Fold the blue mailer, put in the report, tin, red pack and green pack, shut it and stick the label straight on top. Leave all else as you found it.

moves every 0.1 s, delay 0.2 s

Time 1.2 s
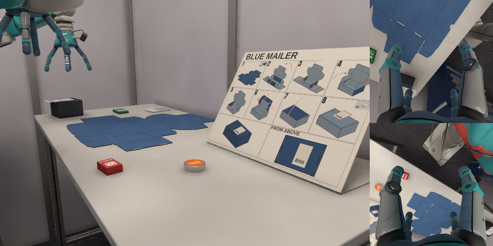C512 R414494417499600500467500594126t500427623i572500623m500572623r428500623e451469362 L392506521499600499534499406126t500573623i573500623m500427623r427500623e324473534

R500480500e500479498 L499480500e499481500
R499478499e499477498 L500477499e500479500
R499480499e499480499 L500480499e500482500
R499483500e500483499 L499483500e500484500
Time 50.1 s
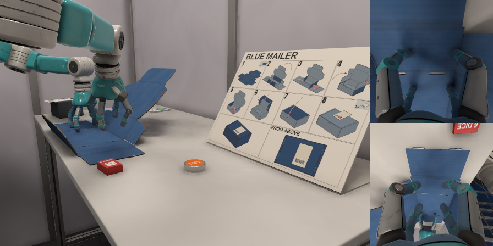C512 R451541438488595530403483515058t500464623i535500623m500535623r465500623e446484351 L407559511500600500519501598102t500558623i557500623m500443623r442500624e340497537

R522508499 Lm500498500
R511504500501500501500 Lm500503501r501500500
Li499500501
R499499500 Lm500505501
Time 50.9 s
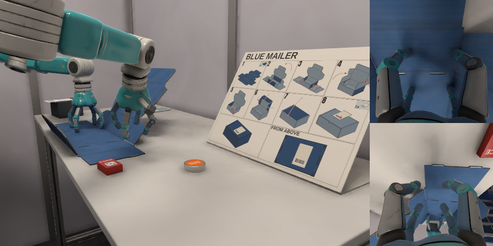C512 R463546437484592535403478513059t500464623i535500623m500536623r465500623e446487352 L407559511499600501520499598106t500558623i557500623m500438623r442500623e341497537

R522515528503500509500
R516514530503500508500 Li500500501m500509501
R503510531501500505500
R491507528500500502500 Lm500509501
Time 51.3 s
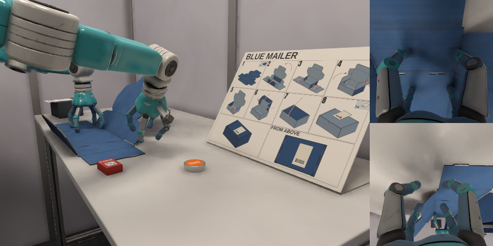C512 R472552447473589538407466512059t500464623i535500623m500536623r465500623e445490367 L407559511499600501520499598105t500558623i558500623m500439623r442500623e341497537

R482505512
R478503496
R479496489501501498500 Lr501500501
R480489491501500496500
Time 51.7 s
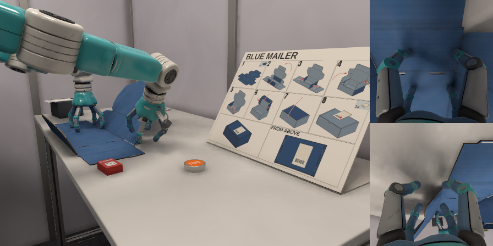C512 R467555456470588538408463512059t500464623i535500623m500536623r465500623e442492379 L407559511499600501520500598103t500558623i558500623m500442623r442500623e341497537

R478485494498500496500
R477485497496500496500 Li500500499
R478486503495500495500 Li500500499m500506502
R478488508495500493500
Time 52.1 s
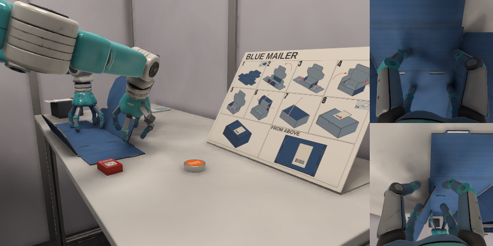C512 R458551452475589537406469513059t500464623i535500623m500536623r464500623e444492367 L407559511499600501520499598102t500558623i558500623m500442623r442500623e341497537

R479490514495500491500 Li500500501
R481493519495500490500 Li500500501
R484496522495500490500r498500500
R487499524495500491500r496500500
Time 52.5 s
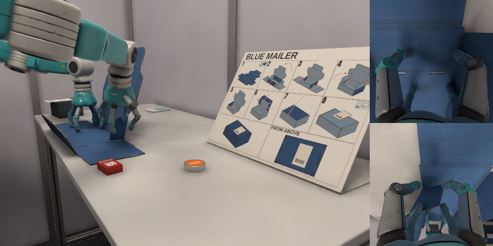C512 R449546457488595530403483516060t500464623i535500623m500537623r468500623e446486370 L407559511500600500520500598102t500558623i558500623m500443623r442500623e340497537

R490503528494500491500m500494499r491500501 Lm500504501r499500500
R493503523495499492500m500491498r488500502 Lr499500500
R502490497500499496500m500495499r490500502 Lm500500501
R508475474504498498500t500501500i499500500m500499500r498500501
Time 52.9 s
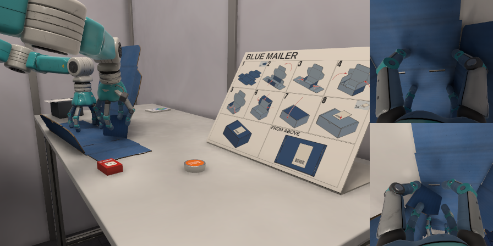C512 R446547466500597523402496518061t500464623i535500623m500538623r468500622e444485380 L407559511500600499520501598098t500558623i559500623m500446623r442500624e340497537

R508471475501496494500t500505499i494500499m500495499r508500499 Li498500500m500499501
R504475491497493489500t500510497i488500497m500489497r516500496 Lm500498501
R501482503494490488500t500516495i479500493m500479493r524500492 Li499500500m500496501
R500488506493489490500t500499501i502500501m500502501r499500501
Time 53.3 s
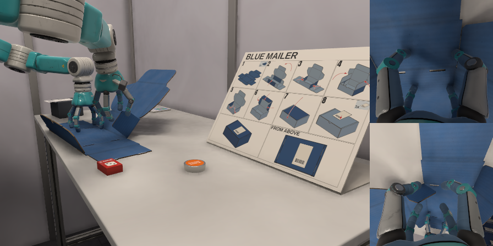C512 R448537459507597525401504513053t500467623i532500622m500533622r466500623e447480374 L407559510499600499520501598098t500558623i558500623m500447623r442500624e340497537

R499491506494490492500r491500503 Lm500495501
R499492505495492493500m500510504r489500504 Lm500494500r500500499
R499493504496493494500
R500494503496494495500 Lm500493500
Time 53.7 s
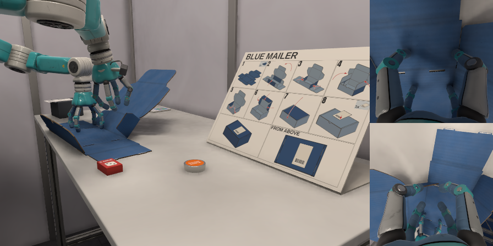C512 R448533461518597518402519497047t500470623i529500622m500529622r471500622e447474379 L407559511499600499520501598099t500558623i558500623m500446624r442500623e340497537

R500496502498496497500 Lm500493500
Lm500492500
Lm500492500r500500501
Lm500491500
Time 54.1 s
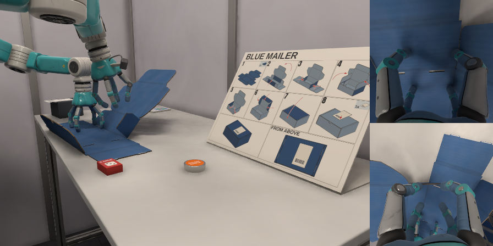C512 R448531462522596516404524489050t500468623i532500623m500532623r469500623e446471382 L407559511499600499520501598099t500558623i558500623m500445623r442500623e340497537

hold
Lm500490500
hold
R500500499 Lm500490499
Lm500489499
Lt500501500
R500499500
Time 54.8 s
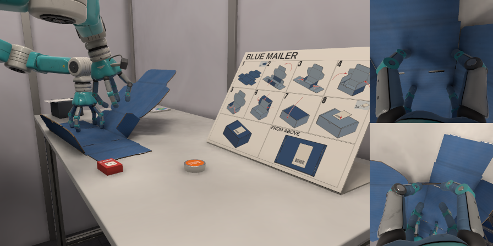C512 R448531462522596516404524489050t500468623i532500623m500532623r469500623e446471382 L407559511499600499520501598100t500557623i558500623m500444624r442500623e340497537

Ri500500501 Lm500488498
R504501502500499504500 Lr500500499
R509504504500498510500t500501500m500499500
R512507506501497514500i499500500 Lm500500499r501500500
R512508506501496516500r501500500 Lt500501499i499500501m500507501
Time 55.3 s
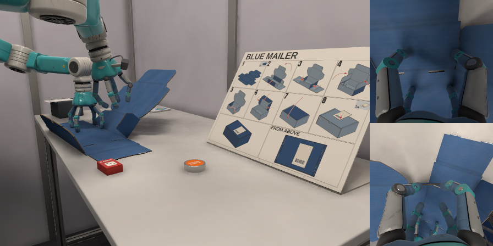C512 R449531462520597516403522488050t500468623i532500623m500532623r469500623e446472382 L407559511499600500520500598108t500558623i558500623m500437623r441500623e340497537

R512507505501496515500 Lm500508501
R511506506502497514500t500501500i498500500m500499500 Lt500501500m500508501r501500501
R510508506502497513500t500503499i495500498m500496499r503500499 Lm500509501
R508511506501497512500t500508498i488500496m500489497r510500497 Lt500500501m500509501r501500501
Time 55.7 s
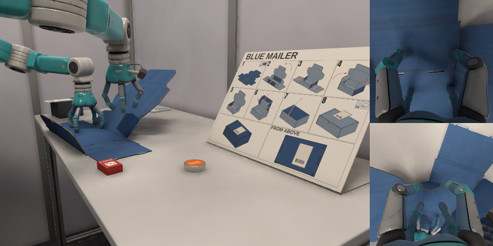C512 R454535465497598517401500484049t500469623i532500624m500531623r469500623e445476384 L407559511499600501520499598109t500558623i559500623m500435622r442500622e341497537

R504516505500498508500t500504500i495500500m500496500r504500500 Li498500501m500509502
R499521505500499504500t500503501m500497501r502500501 Lm500509502r501500501
R497519504t500502501i499500502m500498502r501500502
R498511502t500504501i497500501m500497501r503500501 Lm500509502r501500501
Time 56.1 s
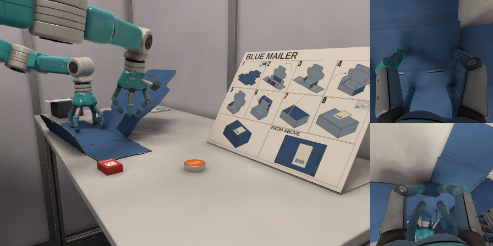C512 R457540467480596518403483480036t500475622i523500621m500524622r475500621e442480390 L407559511499600501520499598106t500558624i559500623m500439622r442500623e340497537

R499503501t500505500i495500500m500495500r505500500 Li498500501m500509502
Rt500505500i495500500m500494500r505500500 Lm500510502
Rt500505500i495500500m500494500r505500500
R500499500t500505500i495500500m500494500r505500500 Lm500510502
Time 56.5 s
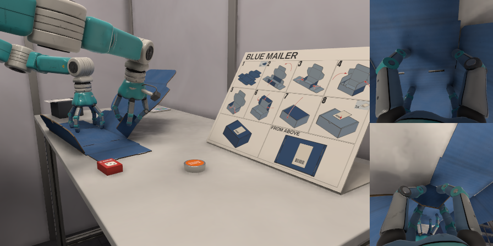C512 R456546468479596518404482479030t500478623i522500623m500522623r477500623e440483392 L407559511500600501520499598105t500558624i559500623m500440623r442500623e340497537

Rt500505500i494500500m500494500r505500500 Li497500502
Rt500505500i494500500m500494500r506500500 Lm500511502
Rt500505500i494500500m500494500r506500500 Li498500501m500509501
Rt500505500i494500500m500494500r506500500 Lt500497500i494500501r506500501
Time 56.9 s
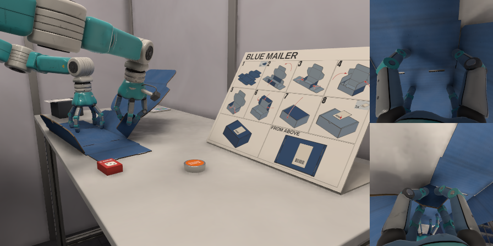C512 R456546468479596518404483479017t500485623i516500623m500515624r483500623e440483392 L407559511499600500520500598105t500558624i559500623m500440623r442500623e340497537

Rt500505500i494500500m500493500r506500500 Lt500492500i488500500m500513501r512500501
Rt500505500i498500499m500493499r506500499 Lt500489500i482500500m500518501r517500500
Rt500504498i493500496m500493496r506500497 Lt500503500i500500499m500501500r499500500
R496500500499502496500t500514490i477500484m500477483r521500485 Lm500498500
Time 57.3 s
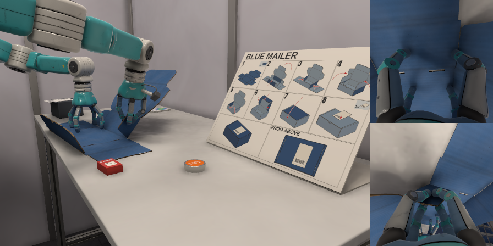C512 R456546468479596518404483479005t500491624i510500625m500509625r489500624e440483392 L407559510499600500520500598097t500553624i557500623m500443623r444500623e341497537

R490500498498506491500t500523481i466500471m500466469r533500472 Li506500500m500496500r492500500
R486500496498508488500t500526478i463500465m500463463r536500466 Lt500503499i507500500m500496500r491500499
R485501495498509487500i464500466r535500467 Lm500496500r492500499
R486502496498510488500t500525480 Li507500500r494500499
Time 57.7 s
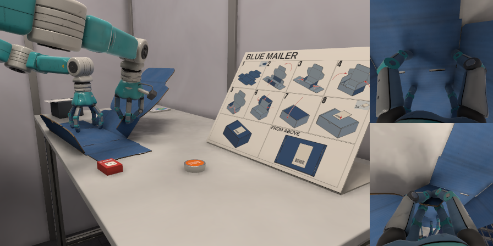C512 R453546468488598518402491485000t500493622i508500622m500507623r492500622e442482388 L407559510500600500520500598100t500558624i555500623m500444623r445500624e340497537

R486504496498511490500 Li507500500r499500500
R487505496498512491500r534500468 Lm500496500r502500500
R487507496498513492500 Li507500499
R486510496499514493500 Lr503500500
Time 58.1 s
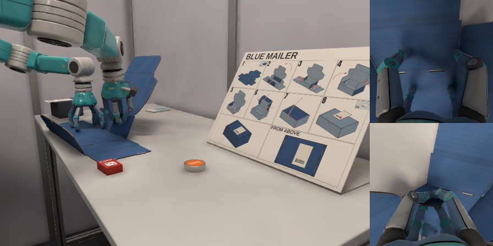C512 R448546467506598518400506498000t500494622i508500622m500507623r492500622e443481387 L407559511499600500520500598102t500558623i556500623m500443623r439500623e341497537

R486512496501514494500e498504504 Lr503500500
R490512496501511496500 Lr504500501
R496511497499506499500 Li500500501m500497501
R499510497 Li497500501r502500501
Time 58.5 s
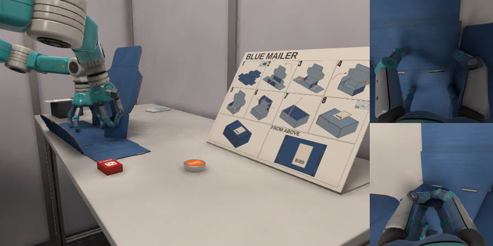C512 R443549466521596517403518518000t500494621i508500622m500507623r492500622e443481388 L407559511499600500520500598102t500558623i562500622m500442622r441500622e340497537

Li495500501m500496501
hold
Li494500500
hold
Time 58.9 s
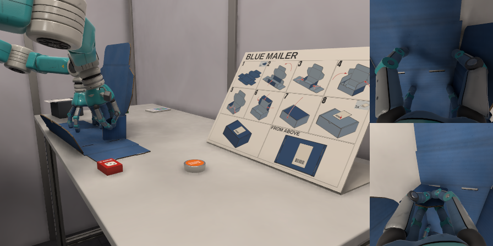C512 R442550466524595517405520522000t500494621i508500622m500507623r492500622e442482388 L407559511500600500520501598102t500558623i562500623m500443623r443500623e340497537

R501507497 L498503501i495500500m500495500
R501505497 L499498501r500500501
R504504498 L503496502502501501500i499500500m500495500
R507504499498502501500 L509496503502502500500i501500501m500499500r501500500
R513504499498504501500 L516497504501503500500m500503499r500500499
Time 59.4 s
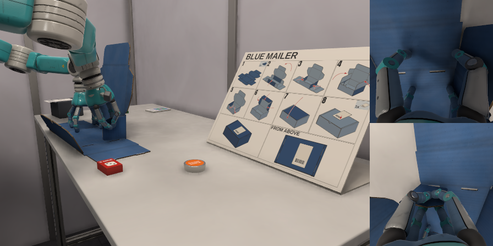C512 R442550466524596517405520522000t500494621i508500622m500507623r492500622e443482388 L407559511499600500520500598106t500558623i556500623m500438623r442500624e341497537

R518505501498504501500 L522498507501504500500i501500500m500504500
R521505502498505501500 L526499508500504500500
R521505502499505501500t500523481m501463462r534501469 L527499508500504500500r499500500
R519504501499505501500 L524499506500504500500
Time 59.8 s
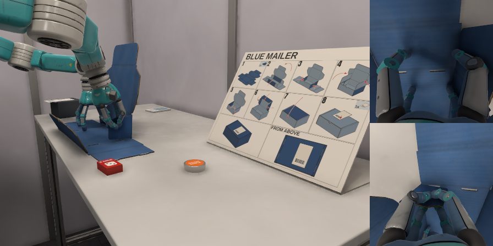C512 R447550467525596516406520526000t500494621i508500622m500507623r492500622e442481389 L414558514499600502525499597103t500558623i557500623m500441623r443500623e345495534

R514505500 L518499505501503499500
R509506499498502501500 L508496502501502499500
R504507499 L498492498500501500500
R502508498 L495492497
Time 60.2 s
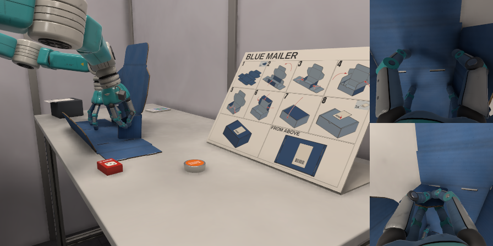C512 R454550468525596514407520531000t500494621i508500622m500507623r492500622e442481390 L423558516499600502530498595103t500558623i558500623m500442623r442500623e353493528

Rt500524481m500463464r534500468 L497495498
hold
hold
hold
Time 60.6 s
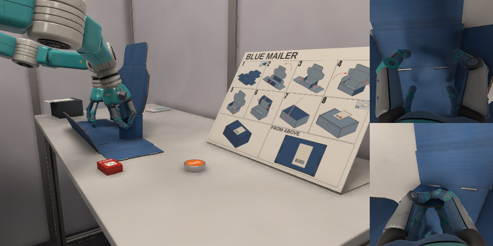C512 R454550468525596514407520532000t500494621i508500622m500507623r492500622e442482390 L422556515499600502530499595103t500558623i558500623m500442623r442500623e352492529

hold
L501500500
L502501500
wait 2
L500499501t500499500i499500500r501500500
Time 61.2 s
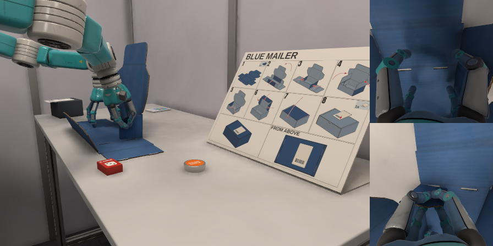C512 R454550468525596514407520532000t500494621i508500622m500507623r492500622e442482390 L422556515499600502530499595103t500558623i558500623m500442623r442500623e353492529

L496498504499499499500t500497500i495500500m500504500r504500500
L492497507t500488501i483500501m500516501r517500501
L490496509499499499500t500496500i495500500m500504500r505500500
L490496508498499499500t500495500i495500500m500504500r504500500
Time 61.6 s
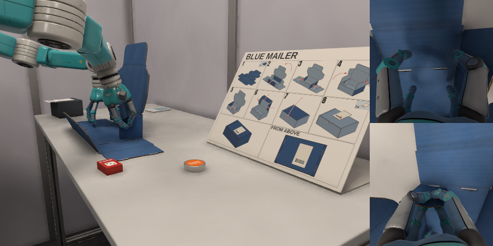C512 R454550468525596514407520532000t500494621i508500622m500507623r492500622e442482390 L421556516500600501529499596098t500556623i555500623m500444623r444500623e352492530

L490497509498498500500t500503499i497500499m500502499r503500499
L490497509498498500500t500493500i483500498m500517498r517500498
L491496508498499499500t500497500i496500500m500504500r505500500
L491496508499499499500t500492500i497500500m500505500r504500500
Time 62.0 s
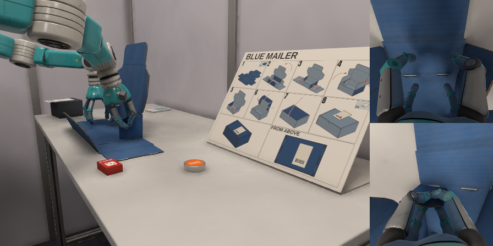C512 R454550468525596514407520532000t500494621i508500622m500507623r492500622e442482390 L417554520501600499527501596086t500551623i546500623m500452623r453500623e347492535

L490496508499499499500t500497500i495500500m500506500r506500500
L490497508498499499500t500489499i481500496m500520496r519500496
L489497510498498499500t500495500i498500500m500503500r503500500
L487496510498499499500t500495500i502500501m500499501r498500501
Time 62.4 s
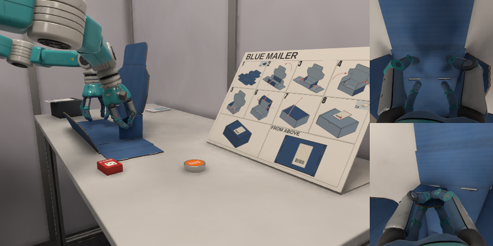C512 R454550468525596514407520532000t500494621i508500622m500507623r492500622e442482390 L413553523503600496525503597068t500544623i537500623m500462623r463500623e341492539

L477494514497499499500t500497501
L466492518496500498500
L459492518496500498500t500498500m500499500
L457493512496500498500
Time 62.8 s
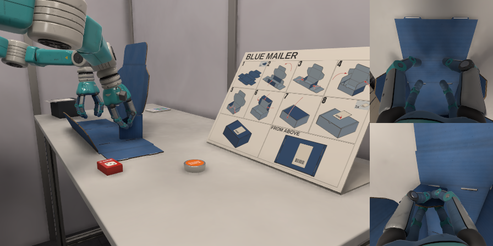C512 R454550468525596514407520532000t500494621i508500622m500507623r492500622e442482390 L404551528505600493524506597058t500537623i535500623m500465623r465500623e333492545

L456495497497500498500
L454498482497500499500
L458500474
L466500469498500500500
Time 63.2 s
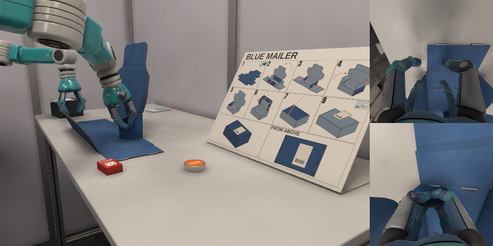C512 R454550468525596514407520532000t500494621i507500622m500507623r492500622e442482390 L383549529509599487524510596057t500535623i535500623m500465623r465500623e308490554

L485501462
L503503460499500500500
L519502479
L526500502
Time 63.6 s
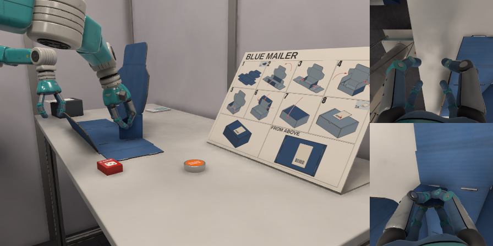C512 R454550468526596514407520532000t500494621i507500622m500507623r492500622e442482390 L374549515509599486524512596057t500535623i535500623m500465623r465500623e303491554

L529501513r493500501
L530504515r489500502
L531507512r487500503
L531508506499501502500r487500503
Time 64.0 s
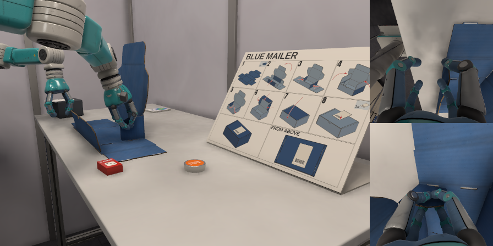C512 R455551467526596514408520533000t500494621i507500622m500507623r493500622e442482390 L385547516511598485524512596057t500535623i535500623m500465623r473500621e311493552

L534501505
L534499502499500500500
L533498498499500499500r496500500
L530499494498500499500
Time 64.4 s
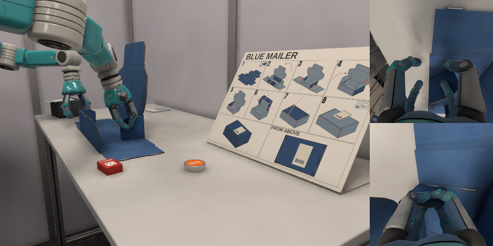C512 R455551468526596514408520533000t500494621i507500622m500507623r493500622e442482390 L398550519510598484524513596057t500535623i535500623m500465623r462500624e322494548

L523500485498500499500r499500499
L517500476498499498500r501500499
Rt500525480m500463462r533500470 L511499468m500498500r501500499
Rm500463463r533500469 L506499468498499498500m500498500r501500500
